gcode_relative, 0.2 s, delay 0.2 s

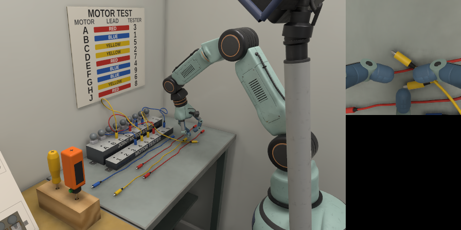R 404 -157 51, -27 -21 -94, 73 59 -34, 25, tips 0 -20 133, 18 10 133, -17 10 133. Base. Camera -106 853 587, 48 -79 -37, -85 -53 3

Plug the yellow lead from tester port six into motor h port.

G91 G1 X-6.3 Y-3.9 Z-11.5 A-0.1 B-0.2 C-0.2 S24.8
